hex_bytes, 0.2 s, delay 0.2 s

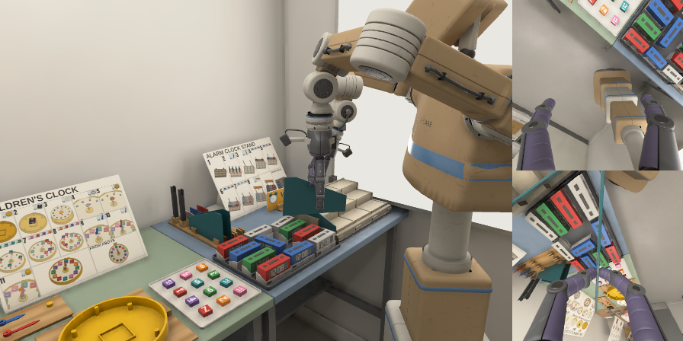R 160 372 1101, -39 91 -10, 24 0 -97, 0, tips 0 -7 145, 0 7 146. L 133 298 808, 0 100 0, 12 0 99, 126, tips 0 75 146, 0 -74 147. Base. Camera 636, -1 29 96, 100 3 0

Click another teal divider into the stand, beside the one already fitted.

7F67F980A800800800FFF8008008008008008008108028058008008000008008008008008008008C97A271B
